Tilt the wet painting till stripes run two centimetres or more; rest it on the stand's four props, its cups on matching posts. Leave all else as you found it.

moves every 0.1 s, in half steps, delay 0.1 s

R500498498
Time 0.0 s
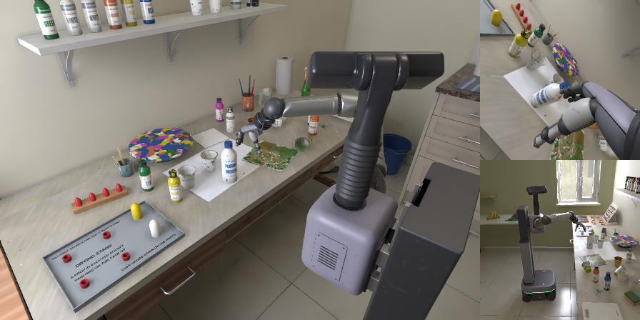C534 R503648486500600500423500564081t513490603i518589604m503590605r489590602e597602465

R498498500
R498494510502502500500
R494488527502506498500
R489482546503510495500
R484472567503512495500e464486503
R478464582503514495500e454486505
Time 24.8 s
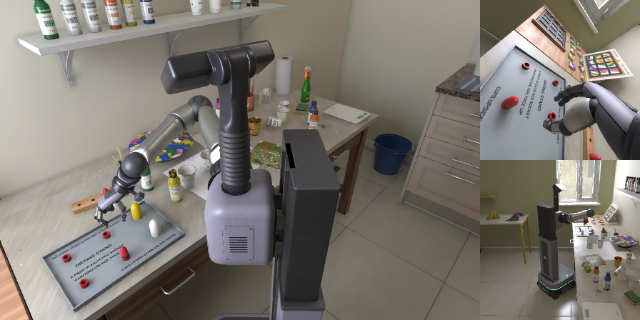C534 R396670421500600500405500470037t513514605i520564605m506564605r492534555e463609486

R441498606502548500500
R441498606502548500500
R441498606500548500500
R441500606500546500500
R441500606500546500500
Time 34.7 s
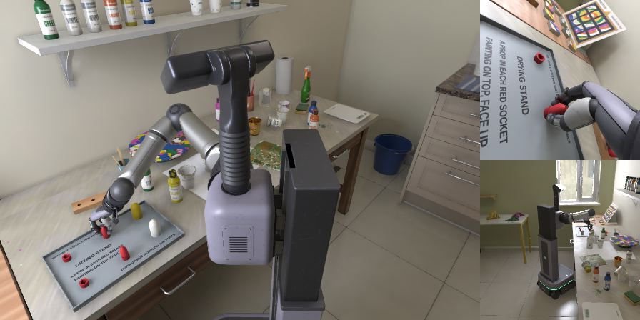C534 R381691427499600500400499510014t513525604i520550605m505553605r492536547e446612477

R502494498t500499500i500501500m500501500
R502490498t500498500i500502500m500502500
R502470498t500497500i500503500m500503500
R500448500500502500500t500496500i500504500m500504500
R501426506500512500500t500493500i500509500m500508500r500499503
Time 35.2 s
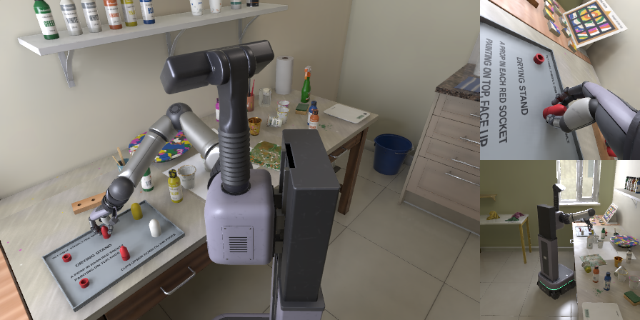C534 R381690427500600500400500510019t512523604i520553605m505556606r492536547e447611477

R498418516500522500500i500508500m500506500r500499504
R497424533500534500500i500506500r500499504
R494436553500542500500r500499505
R492454572502546500500i500502500r500499504
R491468586502546500500e527500518
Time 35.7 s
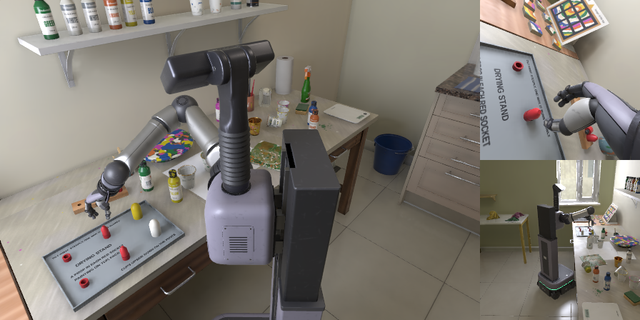C534 R380675432500600499403500526034t512516604i520562605m505563606r492534552e452605479

R490480598502546500500r500500502e526512522
R490488607500546500500
R488494611500548500500
R488498613500548500500
R488500613502546500500
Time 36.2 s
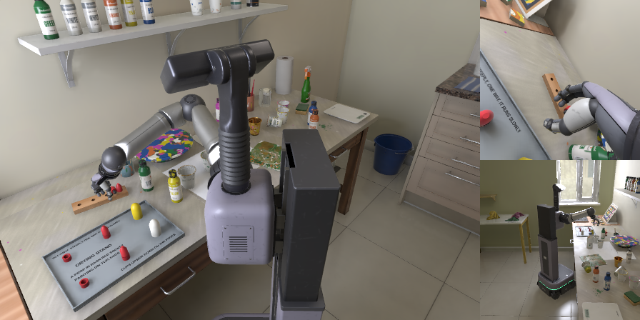C534 R378671452500600499417500556035t512516604i520563605m505563606r492534555e457606483

R488504611502546500500
R488508607502546500500
R488516599500546500500e492516501
R490532584500546500500
R494544568502544500500
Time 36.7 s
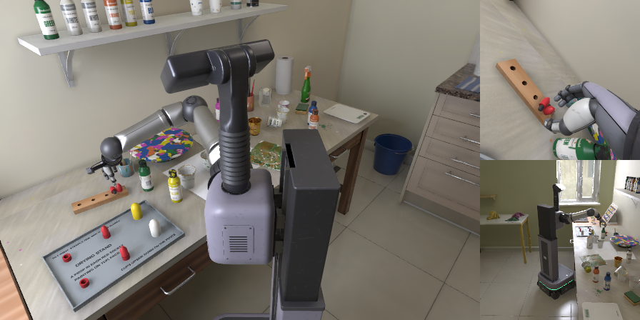C534 R375672475500600500441501581035t512516604i520563605m505563606r492534556e458608484

R496536541502532502500
R499520518
hold
hold
hold
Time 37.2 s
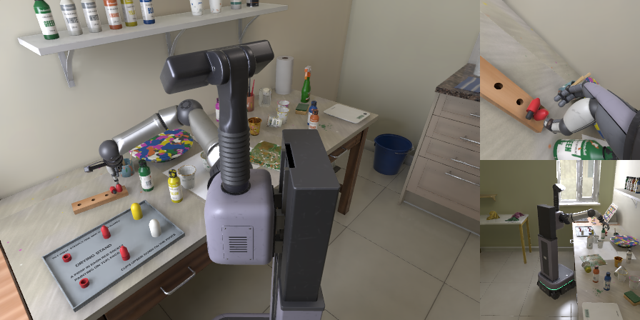C534 R374678485500600500459500591035t512516604i520563605m505563606r492534556e454610483

hold
R500522498
R498544500
R498560500
R498556500
R502540498
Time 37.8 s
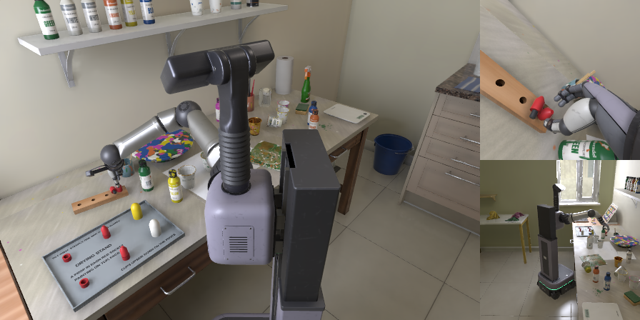C534 R374684485500600500459500591035t512516604i520563605m505563606r492534556e453612482

hold
R502504498500500500500
Rt500504500i500496500m501495499
Rt500505500
Rt500505500i500496500m500495500
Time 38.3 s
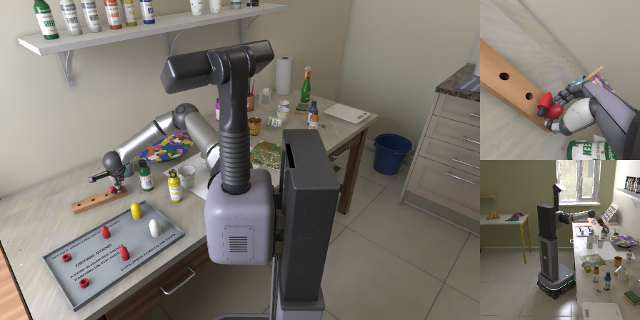C534 R374689485500600500459500591033t512516604i520563605m505562605r492534556e451613481

Rt500504500i500496500m500496500
Rt500504500i500496500m500496500
Rt500504500i500496500m500495500
Rt500504500i500496500m500495500
Rt500499500i500496500m500500501
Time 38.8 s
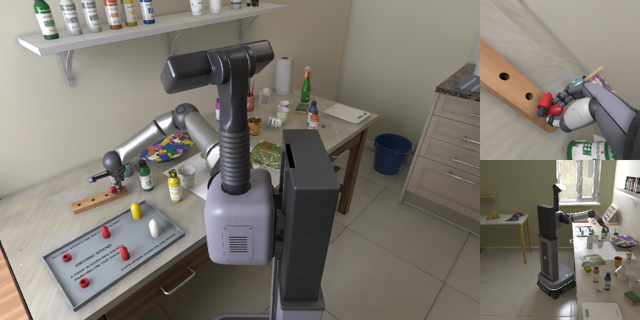C534 R374689485500600500459500591020t513523604i520556605m505555605r492534556e451613481

Ri500496501m500501500
Ri500496500
Ri499495500
Rt500502500i499498500m500499500
Rt501507499i499497499m500496499r500500499
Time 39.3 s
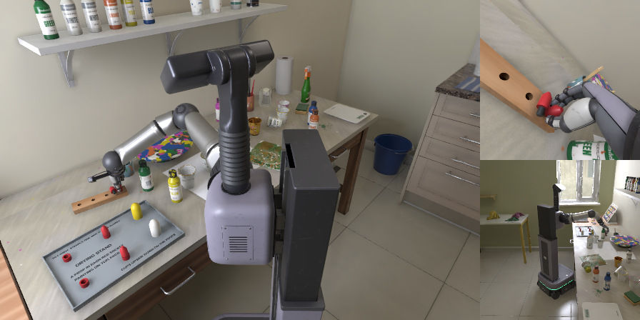C534 R374689485500600500459500591019t512521605i520551606m505555606r492534556e451613482

Rt501509498i499496498r500500497
hold
Rt501509497i499495498m500496498
Rt501510497r500500498
Rt501511497i499494498m500495498r500500498
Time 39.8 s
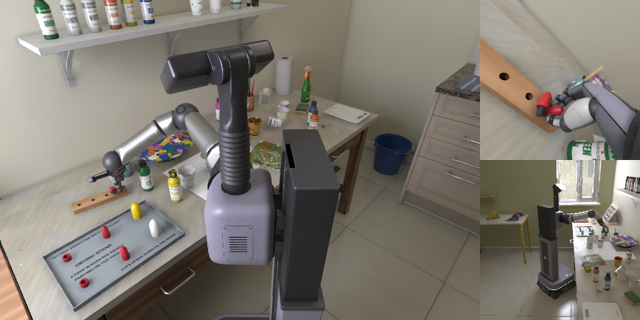C534 R374689485500600500459500591016t513523604i520551605m505553605r492534553e451613482

Rr500500498
Rr500500498
Rr500500498
R500492498
R500482498r500501498
R500466498
R502452498
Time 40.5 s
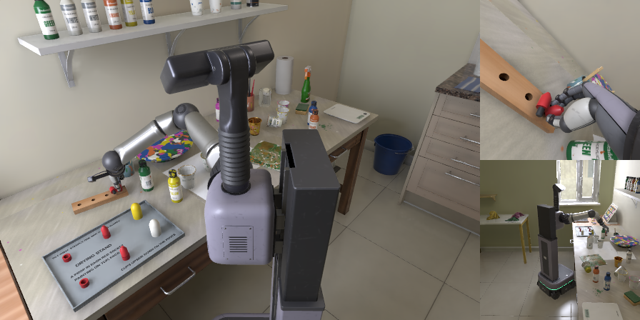C534 R374688485500600500459500591016t513524604i520550605m506553605r492534549e451613481

R500440486500494500500e517484506
R497434464500480500500t500510497r500501499e517484506
R488438433500468500500e508482499
R481452402500458500500e494480489
R478472378500454500500e478478477
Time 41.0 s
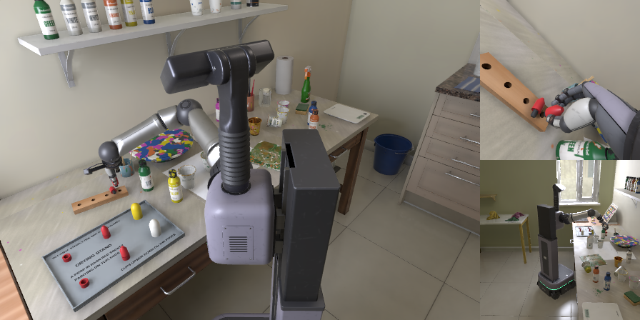C534 R373677480500600500451500587016t512524604i520550605m506553605r492536547e454610482

R476486364500454500500e467480469
R475494362500456500500e458482462
R475498360500456500500e453486456
R475498360500456500500e452486452
R475500360500454500500e452490449
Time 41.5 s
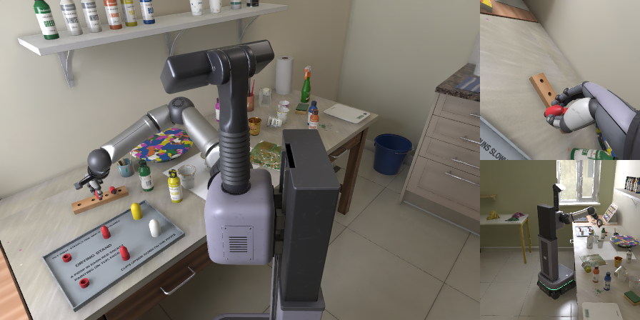C534 R368673454500600500426500567016t512524604i520550605m506553605r492536547e447605476

R475498360500454500500e451492445
R475500360500456500500e453494440
R475502362500456500500e452498438
R476508364498454500500e452506436
R477520374498452500500e457512442
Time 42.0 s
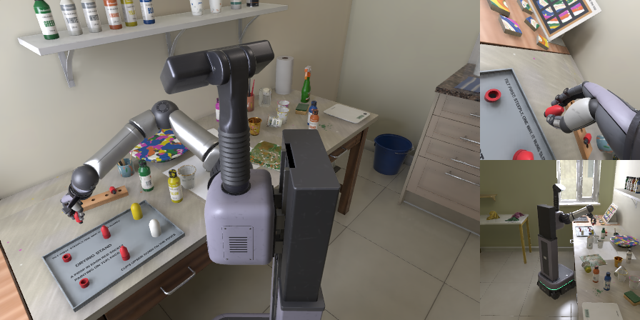C534 R362674425500600501408500540015t512524604i520550605m506553605r492536547e437604464

R482542390498452500500t502511497m499495498e460526449
R488546417500460500500t502513497i499494498m499494498
R493532453t502514496i499493498m499493497
R497512480t501512497i499494498m500494498
Rt501510497i499495498m500495498
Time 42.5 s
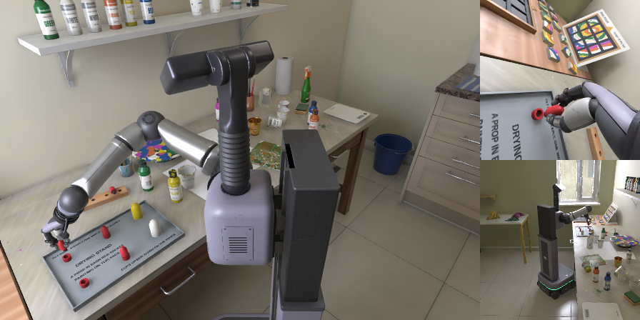C534 R359681404501600500401501511015t512524604i520550605m505553605r492536547e429607454

hold
Rt501510498
R502500500
R500504500
R500508500
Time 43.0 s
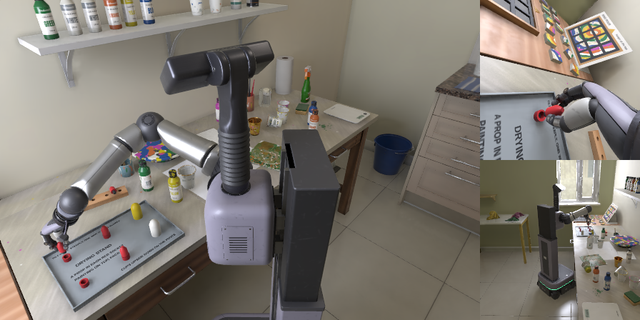C534 R358681404500600500401500510015t512524604i520550605m505553605r492536547e429608453

R500512500
R500512500
R500514500
R500514500
R500514500
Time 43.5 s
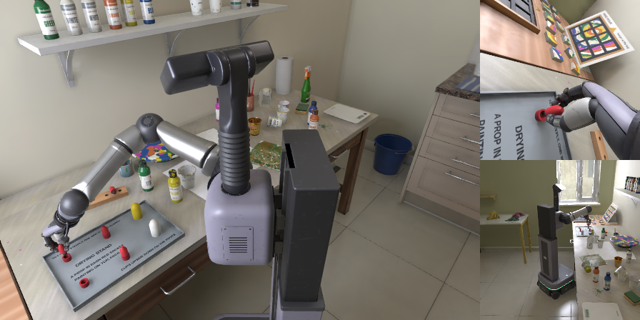C534 R358684404500600500401500510015t512524604i520550605m505553605r492536547e429609453

R500512500
R500512498
R502512498
R502514498
R502514498
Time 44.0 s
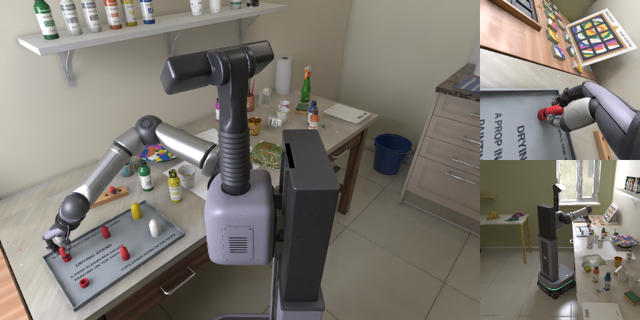C534 R358687404500600500401500510015t512524604i520550605m505553605r492536547e428610452

R502516500t500511497
R502520500t501513496i499494499
R502520500t501515496m500494498
R502520500t501515495i499493498
R502520500
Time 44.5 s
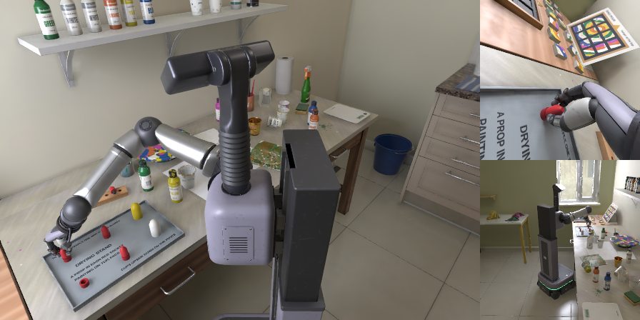C534 R358689404500600500401500510015t512524604i520550606m505553605r492536547e427611452

R502522500
R500526500
R500528500
R500524502
hold
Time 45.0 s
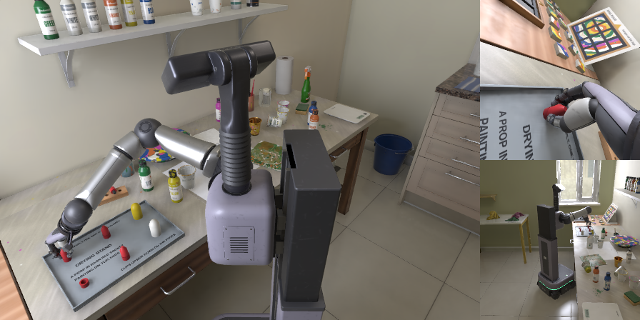C534 R358691404500600500401500510014t512524604i520549605m505553605r492536547e427613451

R498500500500500500500
R500500500
hold
hold
hold
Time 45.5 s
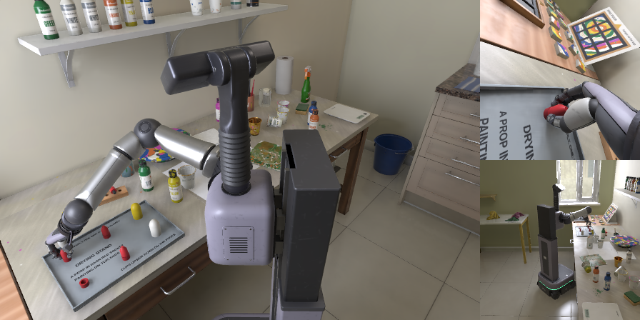C534 R358691404499600500400499510014t512524604i520549605m505553605r492536547e427612452

hold
R502500502t501512497i499496499
Rt500505499i500498500m500497499
R502498500t500499500i500501500m500501500
R502492500t500498500i500502500m500502500
R502468500t500497500i500503500m500503500
R502440502t500496500i500504500m500504500
R509414519t500492500i500511500m500507500r500499503
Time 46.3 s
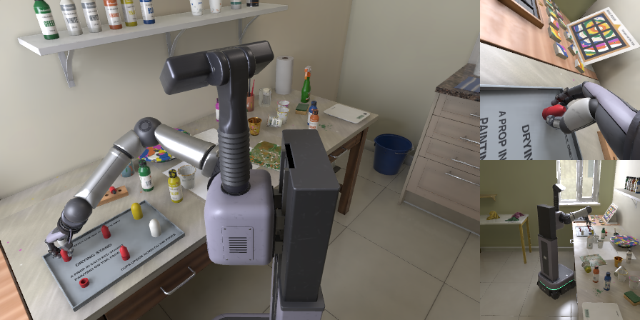C534 R358687404500600500401500510021t512521604i521553605m505557605r492536547e428610452

R519406544t501494500m500506500r500499504
R530424578t501497500r500500505e558468574
R537452600i499503500r500499505e564486588
R530478580r500499504
Rr500499503
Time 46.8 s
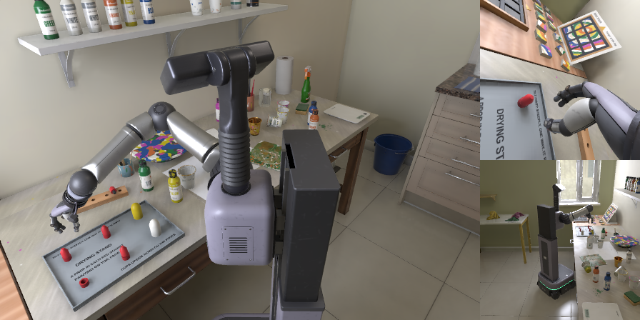C534 R363674417499600500401499510034t513516604i520563605m505563605r492534553e436604463

hold
R502500500
hold
hold
B504498500
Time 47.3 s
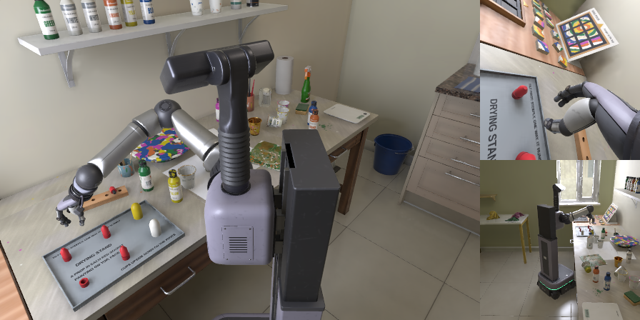C534 R364674421500600500400500510035t513516604i520563605m505563605r492534555e440604467

B515494501
B529489501
R494504501500500498500 B537487501
B534488501
B520492501
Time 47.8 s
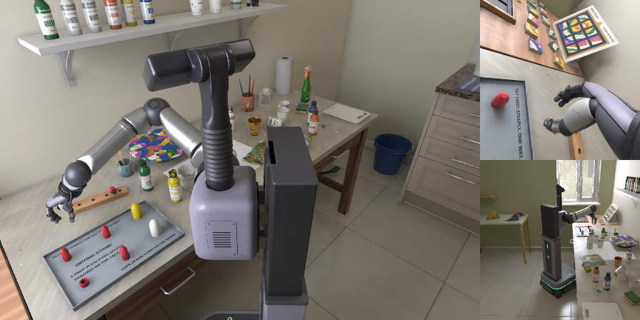C534 R352674425500600500400500510035t513516604i520563605m505563605r492534555e430604471

hold
R511490494
hold
hold
hold
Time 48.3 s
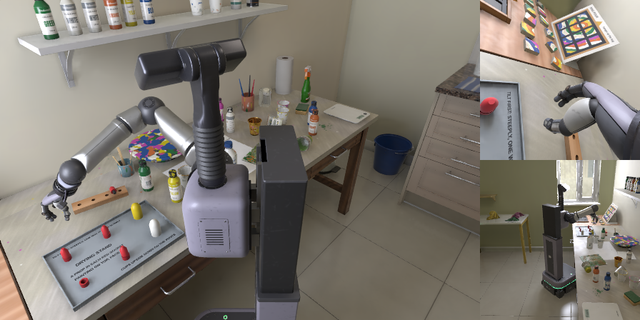C534 R350673426500600500400500510035t513516604i520563605m505563605r492534555e425604473

hold
hold
hold
hold
R503496504500498498500
R511486531493488495500
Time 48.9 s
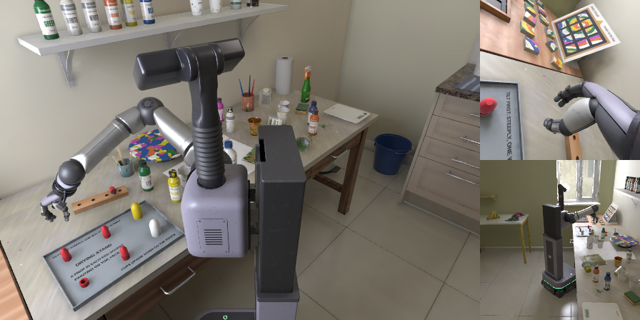C534 R349674426500600500400500510035t513516604i520563605m505563605r492534555e425604473

R522474565486476490500
R533474598482466487500
R540480617480460485500e584550589
R543490625480460485500e581562579
R543494629480460485500
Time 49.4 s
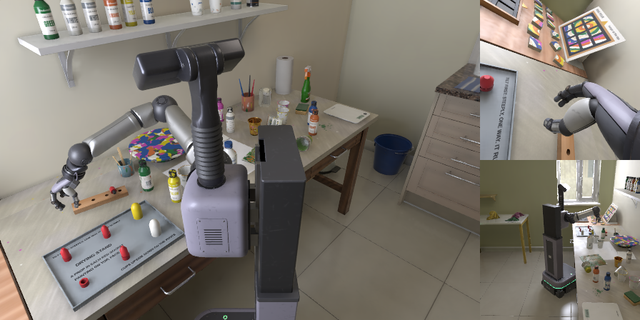C534 R354670440508599492401507493035t513516604i520563605m505563605r492534555e435608485

R544498631480460485500
R544500631480458485500
R543506625479458483500
R540514619479458483500
R533532602479458483500
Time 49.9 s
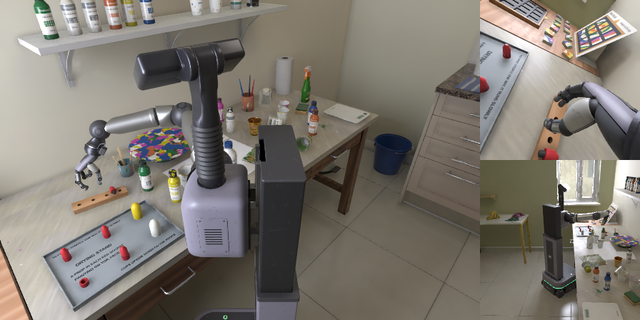C534 R363670467523595481408515464035t513516604i520563605m505563605r492534555e447618495

R527546583482460485500
R516540550486472490500
hold
R503506506
hold
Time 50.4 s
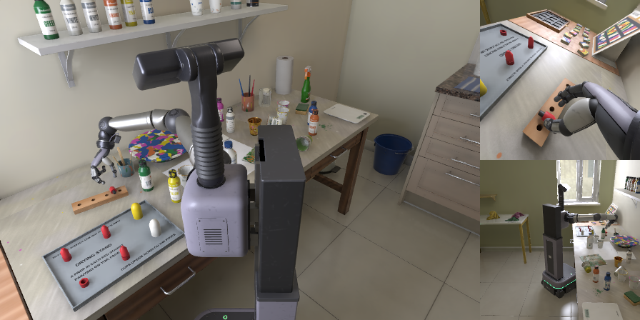C534 R368677483537590477421517442035t513516604i520563605m505563605r492534555e440623492

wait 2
Rt500499501i500502500
Rt500493501i499508501m500492496
Rt500484501i497517501m499481483
Rt500478499i496520499m500476467
Rt500480498i495517497m501483464
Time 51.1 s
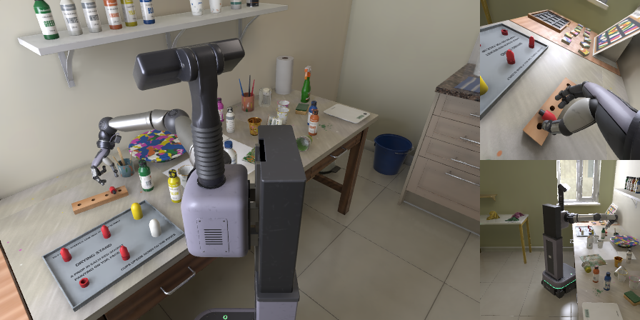C534 R368677483537590477421518441041t513509605i519572607m504553599r492534555e440623492

Rt500488498i496510497m501494477
hold
Rm500500496
hold
hold
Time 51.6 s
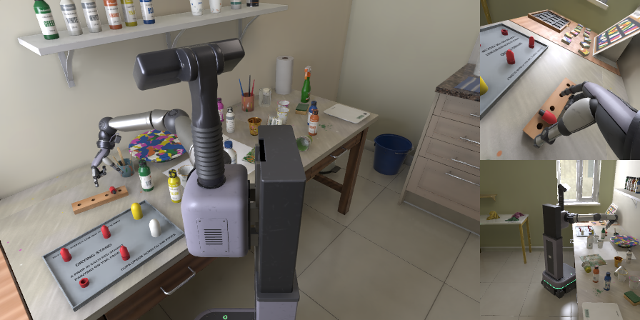C534 R368677483537590477421518441061t512490603i513589604m505537563r492534555e440623492

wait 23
R502506498t500504501i499489502
R502512498t500511501i499482502
R501518496498500502500t500513501i500484501
R499520496t500513500i500489500
R499520496t500511500i500490500
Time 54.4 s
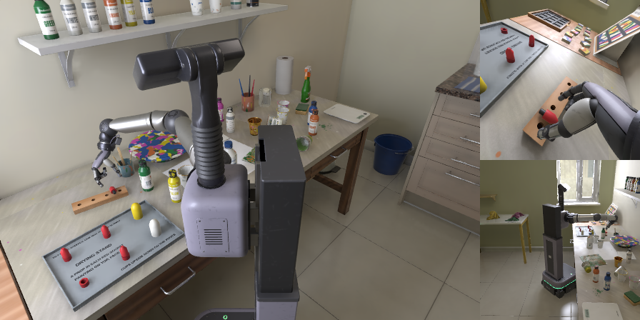C534 R368679483537590476421517441041t513501605i513572605m505537562r492534555e440624492

R500520498t500512500i500495500
R502520498t500505500i500495500
R502520498500498502500t500503500
R502520498t500502500
R500520498t500499500
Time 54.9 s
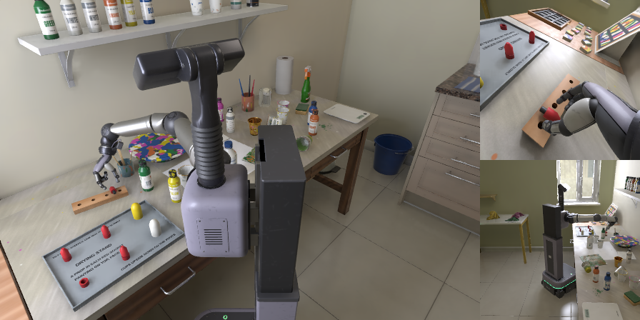C534 R368684483536590476421516441026t513512605i513564605m505537562r492534555e440625492

R500518498t500504499i500495499
R502518498t500503500i500499500
R502520498t500506499i500495499
R502520498t500501500i500502500
hold
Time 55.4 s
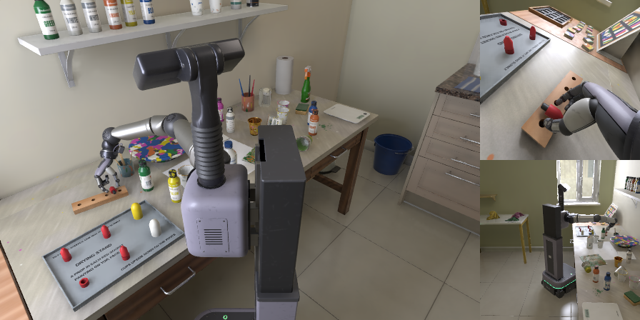C534 R368688483536590476421516441019t513517604i513560605m505537562r492534555e439627492

hold
hold
Rt500503500i500497500
Rt500504500i500496500
Rt500504500
Rt500504500i500496500
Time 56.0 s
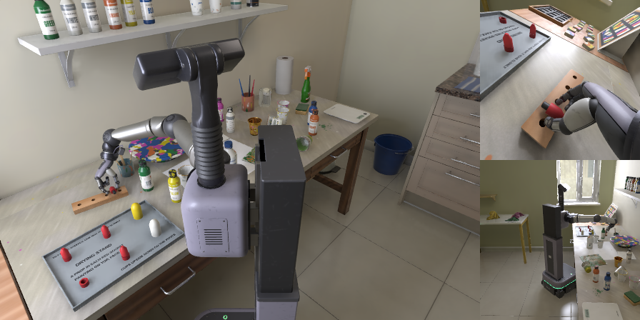C534 R368690483536590476421516441017t513519604i513560605m505537562r492534555e439627491

Rt500503500i500496500
Rt500503500i500496500
Rt500503500i500496500
Rt500504500i500496500
Rt500499500i500496500
Rt500504499i500495499
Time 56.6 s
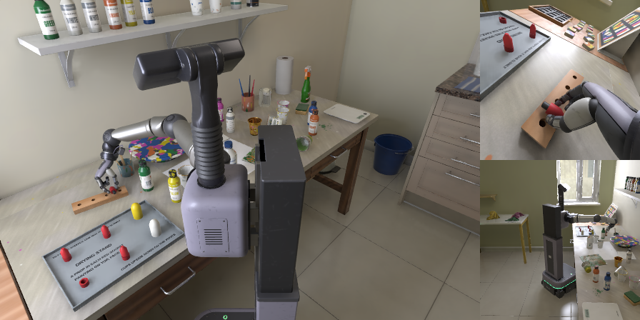C534 R368690483536590476421516441010t513523604i513555605m505537562r492534555e439627491

Rt501511497i502489497m500500497r500500498
Rt502518494i503485494
Rt501517495r500500497
Rt501517495i502484494m500500497
Rr500500498
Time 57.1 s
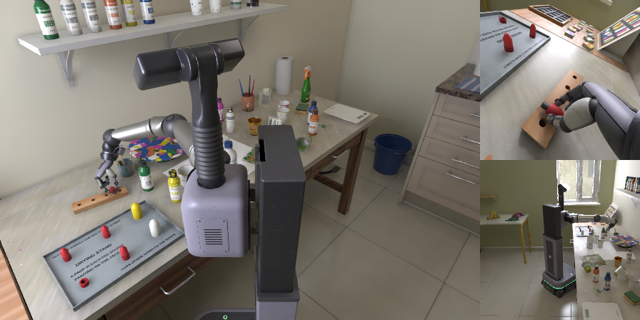C534 R368690483536590476421516441008t513524604i514553605m505537559r492534553e439627491

Rt502517495i502485495m500500497r500500498
Rm500500497r500500498
hold
Ri502484494m500500498r500500498
R502490498
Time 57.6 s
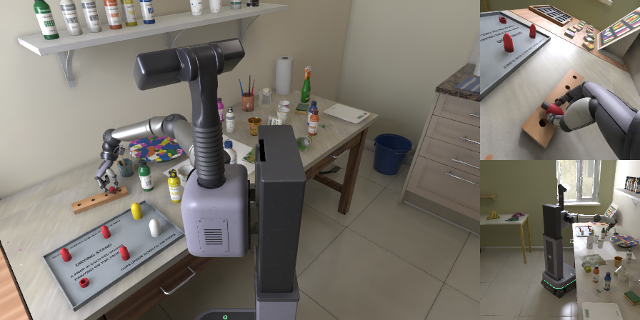C534 R368690483536590476421516441008t513525604i513553605m505537555r492534550e439627491

R502472498m500501498r500501498
R502448498502500502500
R501426496505500505500e524482513
R501404496511500508500e537474515
R503384495518500515500r500501499
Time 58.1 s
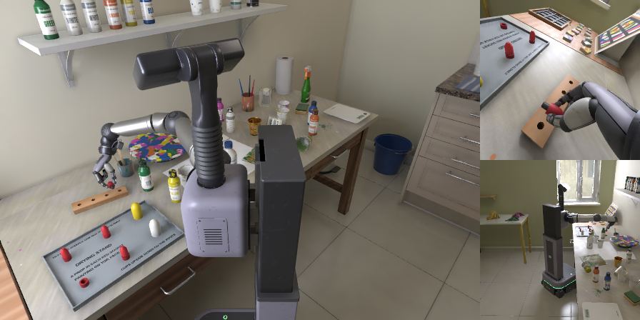C534 R368681482535591478421515441008t513525604i513553605m505538553r492535548e440625492

R502370486527500520500
R502364471532500524500
R498374448534500527500
R494394422537500529500
R490420394537500529500
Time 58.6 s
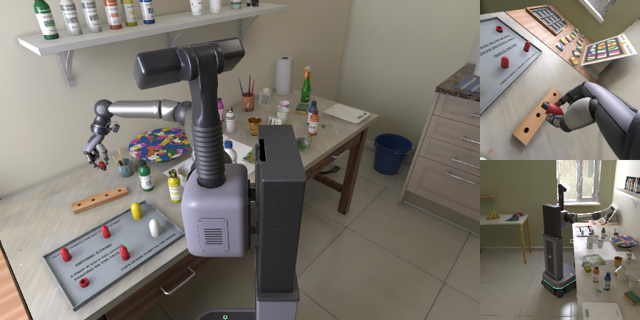C534 R368656478520598497418515444008t513525604i513553605m505538553r492536547e449617496

R487448374534500527500
R488472362532500526500
R489488356530500524500e466462473
R493496356528500524500
R501500354528500524500
